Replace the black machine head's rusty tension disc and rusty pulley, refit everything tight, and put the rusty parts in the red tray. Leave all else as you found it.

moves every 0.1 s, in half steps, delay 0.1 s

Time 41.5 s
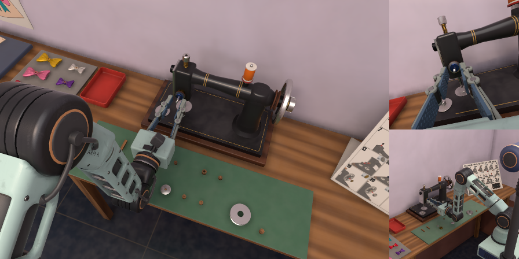C557 R495656368532500595595500468027e459569290

R500500500
hold
R500500503
R501500504
R504500507
R504500510
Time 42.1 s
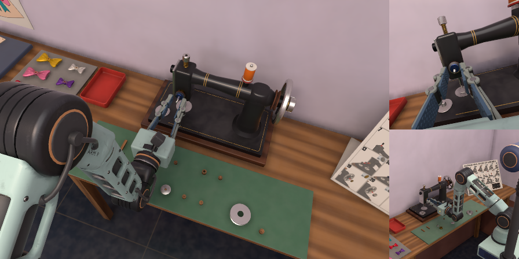C557 R495656369532500595595500468027e459569290

R505500512
R503500513
R505500512
R502500509
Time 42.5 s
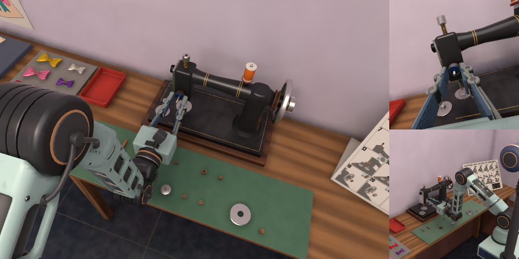C557 R496655371532500595595500468027e460570291

R501502504
hold
hold
R500500503500500500490
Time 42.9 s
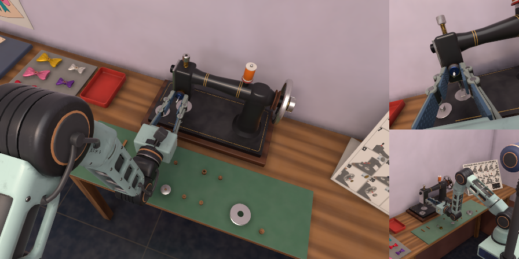C557 R496656372532500595595500468027e460570291

R500500503500500500473
hold
hold
hold
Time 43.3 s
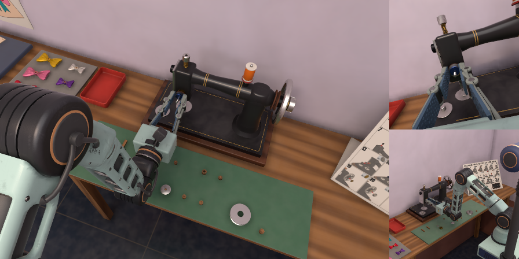C557 R496655372532500595595500468022e459570291

hold
R502502499
R499502490
R494502478
R490502464
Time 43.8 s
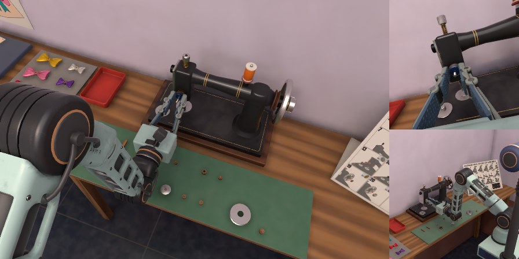C557 R496656371532500595595500468021e459570291

R486500457498500501500
R486502459496500501500
R484506463490500504500
R483508472484500506500
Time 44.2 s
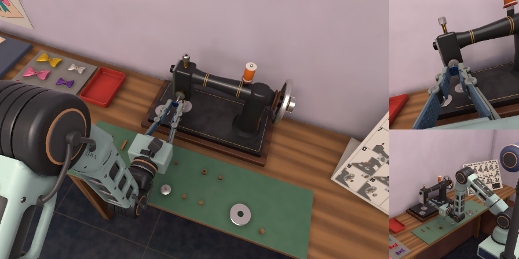C557 R493656362532503595595500468020e459566289

R484514482477500507500
R484518488471500509500
R484518490467500510500
R484518490465500512500
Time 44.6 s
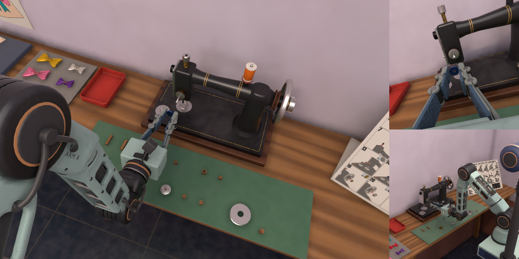C557 R489659358532522592595500467020e455555282

R485518489464500513500
R485520489462500512500
R484520490464500510500
R482520492465502512500
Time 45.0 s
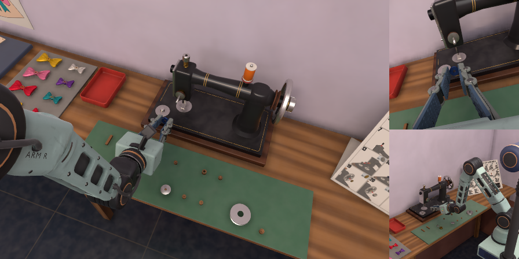C557 R486664356529549582595499467020e452545274

R484518490465502512500
R482518489465500512500
R485518489465500512500
R485520489464500513500
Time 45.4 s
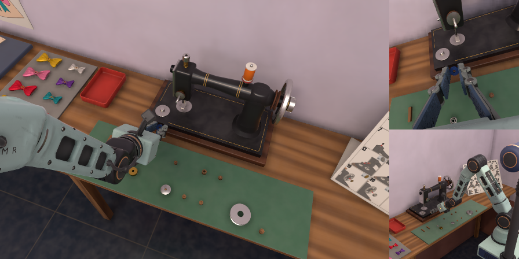C557 R482668354524571567594499467020e450540269

R484518490464500513500
R482518489465500512500
R482520489465498512500
R485518489465498512500
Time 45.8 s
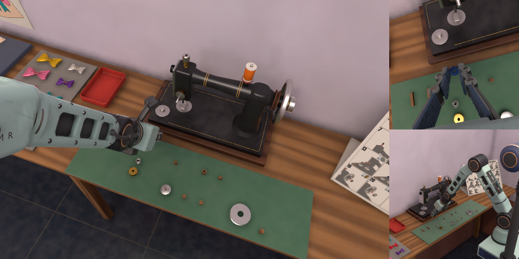C557 R479672352516588545594499467020e450541270

R485518489465500512500
R482518489466500513500
R482518489468500512500
R485520489470500511500
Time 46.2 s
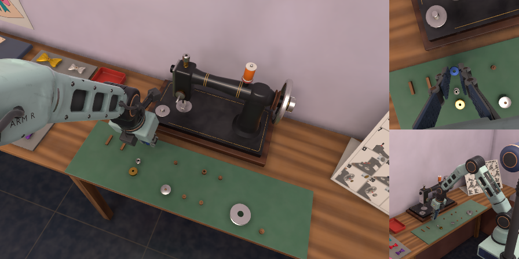C557 R475676349508598521595500467020e453547275

R485522492474500510500
R489524494478500508500
R493524495486498505500
R497524497493498504500
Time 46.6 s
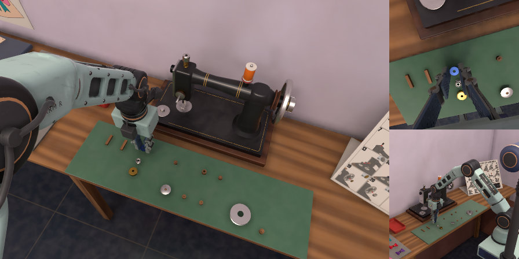C557 R473681348501600502595500468020e454554282

R499518498498500501500
R503512500
R500506500
hold
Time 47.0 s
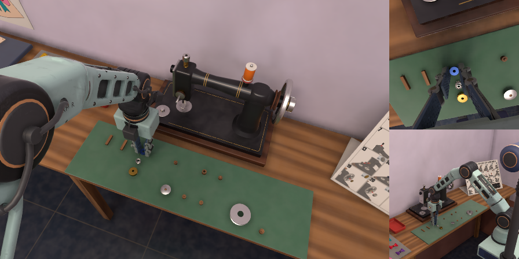C557 R472684347500600500595500468020e455556283

hold
R500504500500500500514
R500504500500500500508
hold
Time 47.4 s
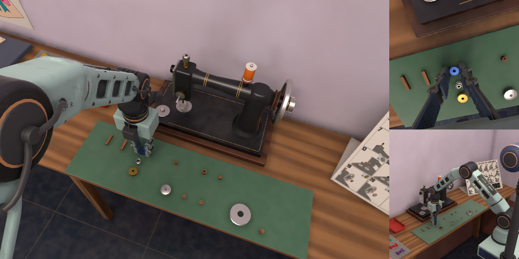C557 R472684347500600500595500468027e455556283

hold
R503500500
R503494500502500499500
R504484502507500496500
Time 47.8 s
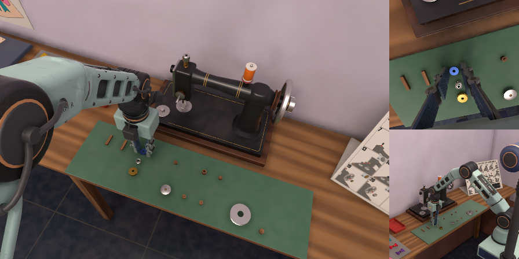C557 R473683348500600501595500468028e455556283

R507476505514500495500
R509474508522500494504
R514476509527500492500
R516478510530500489500
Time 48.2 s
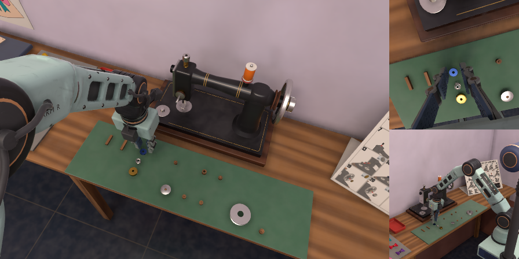C557 R475678349505599516595500468032e454548277

R518480511532500488500
R516480512535500488500
R516480512535502488500
R518480511535502488500
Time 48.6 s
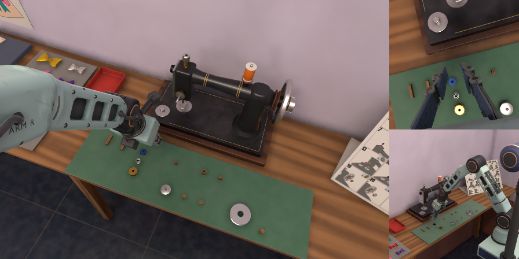C557 R478674352514590540595500468032e452542270

R516482512535500488500
R518482511533500490500
R518480511533500490500
R518480511535500488504
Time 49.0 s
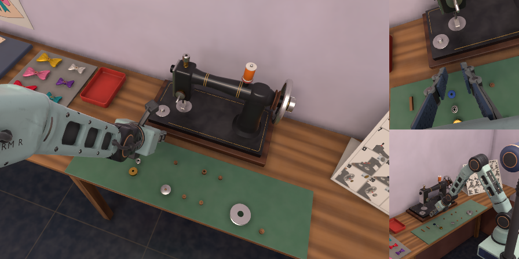C557 R482669354521575562595500468032e453541268

R516480512535500488500
R516480512535500488500
R518482511535500488500
R518480511535500488500
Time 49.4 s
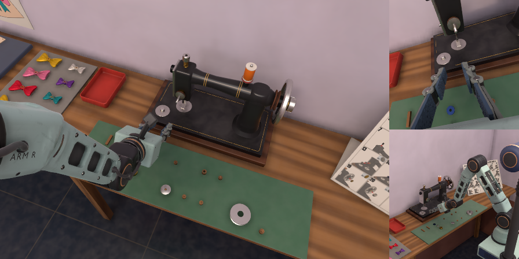C557 R486665356527554580595500468036e455544272

R518480511535500488500
R518480511535500488500
R518480511535500488500
R518480511535500488500
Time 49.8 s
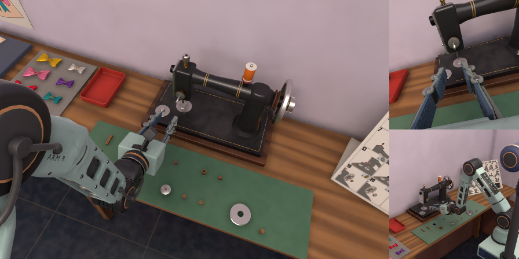C557 R489660359530530591595500468036e458553280

R517480514535500488500
R517482517532500491500
R517486522526500493500
R515492529519500494505
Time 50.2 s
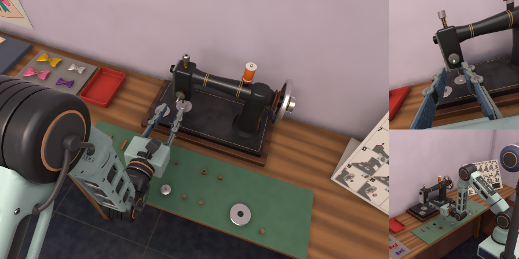C557 R493656362532506595595501468036e462565287

R513496534512500495500
R512496529
R507498520502502499497
R505500512
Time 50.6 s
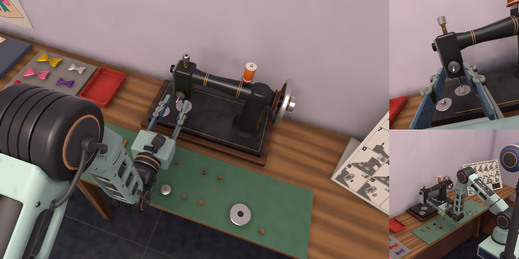C557 R495655368532500595595500468039e463569289

R501500504500500500500
R501500502
R500500500
hold
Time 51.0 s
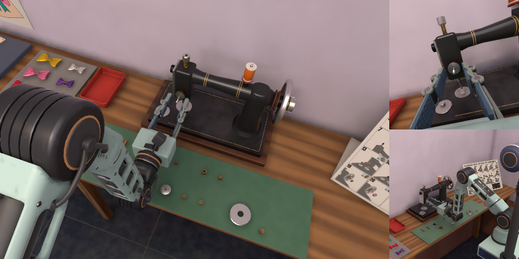C557 R496656369532500595595500468038e463569289

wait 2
R501500504
R502500509
R502500511
R503500513
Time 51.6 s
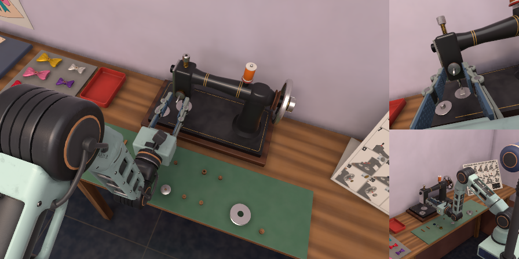C557 R496656371532500595595500468038e463569290

R503500513
R504500510
hold
hold
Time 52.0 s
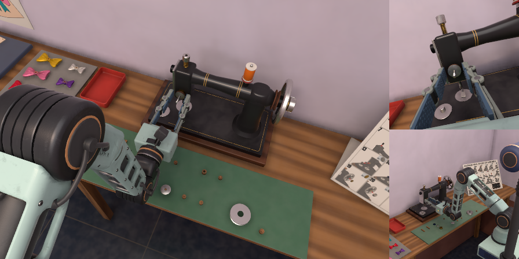C557 R497656373532500595595500468038e463570290

R500500500500500500462
R500500500
hold
hold
hold
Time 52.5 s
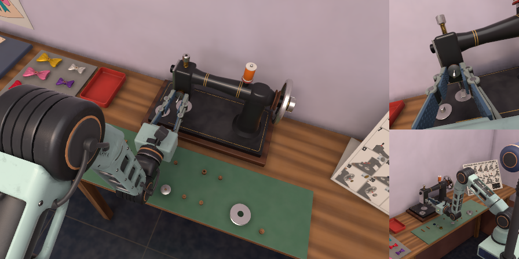C557 R497656373532500595595500468027e463570290

hold
hold
hold
R498500494
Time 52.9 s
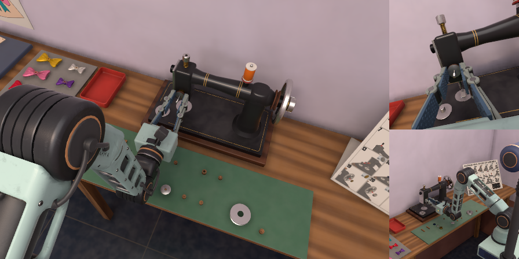C557 R497656373532500595595500468027e463570290

R497500487
R493500477
R489500470
R488502462498500501500
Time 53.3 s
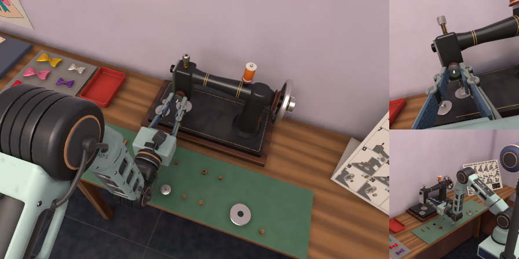C557 R495656368532500595595500468027e463569289

R486502459496500501500
R485506465491500502500
R485508473486500505500
R484514485477500507500
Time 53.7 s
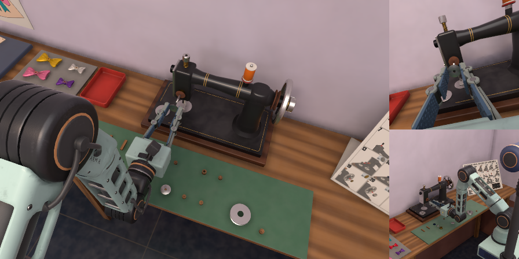C557 R492657360532508594595500468027e462564287

R485516492471500509500
R486518493465500512500
R486518496465500512500
R486518496465500512500
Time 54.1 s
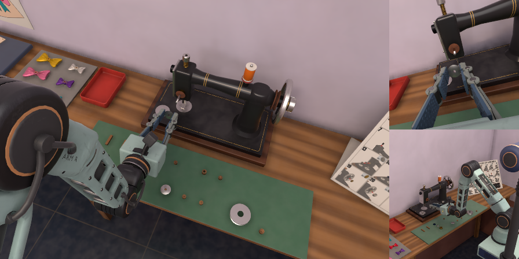C557 R489661359530532590595500468027e458552279

R486520499465500512500
R486518499464500513500
R485518498464500513500
R485518498465498512500
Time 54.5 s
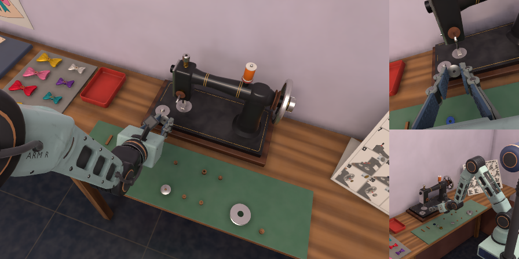C557 R486665359526557578595500468027e455544272

R485520498465498512500
R486520496465500512500
R486518496465500512500
R485518495464500510500
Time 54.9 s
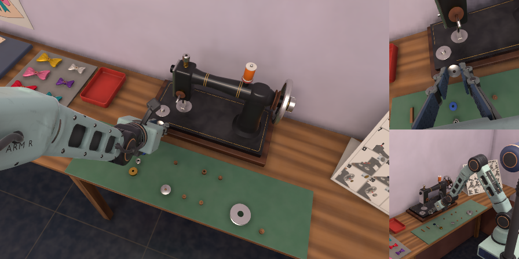C557 R483669358520578560595500468027e453542270

R485518495465500512500
R485518495465500512500
R486520496465500512500
R485520498465500512500
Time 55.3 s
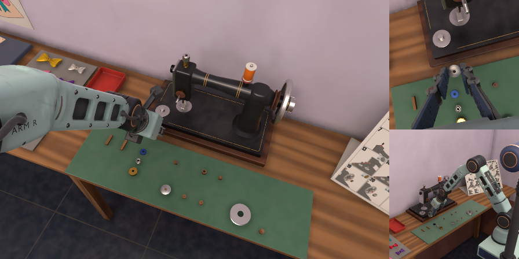C557 R480673357512592537595500468027e453545273

R486518496465500512500
R486518496465500512500
R488520495468500512500
R488522495473500508500
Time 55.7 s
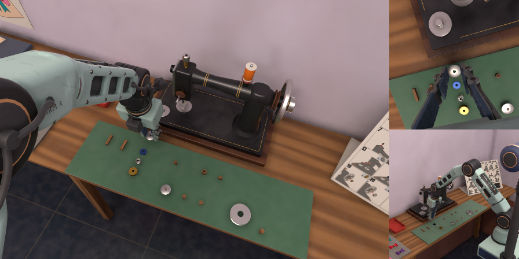C557 R477677356504599512595500468027e455554281

R490524495480500507500
R493526498487500503500
R499524498493500504500
R500518500
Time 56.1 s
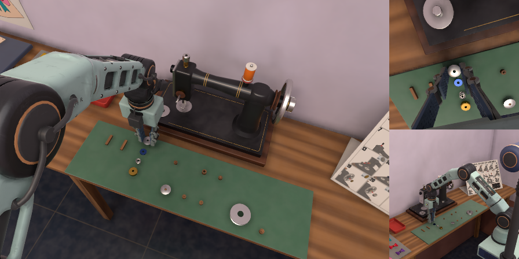C557 R475682356500600500595500468027e456561287

R500512500
hold
hold
R500504500500498500515
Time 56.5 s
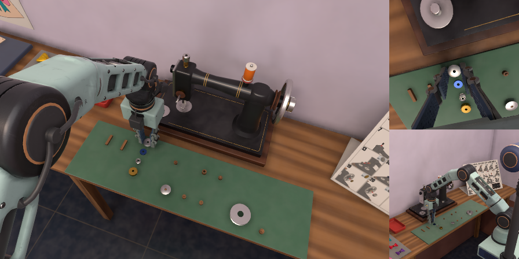C557 R475684356500600500595500467027e456562287

R500504500500498500511
hold
hold
R501500502
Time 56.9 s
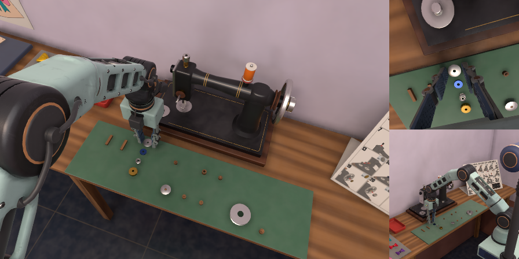C557 R475684356500600500595500468037e456562287

R501492502502500499500
R503484500507500496500
R506476500514500495500
R510474502522500494500
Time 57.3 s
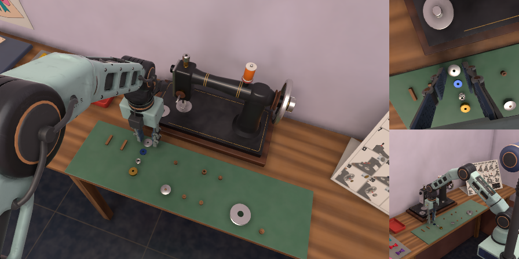C557 R476681356502600506595500468038e455558284

R512476505527502492500
R512478505532502488500
R514478504535500488500
R515480505535500488500
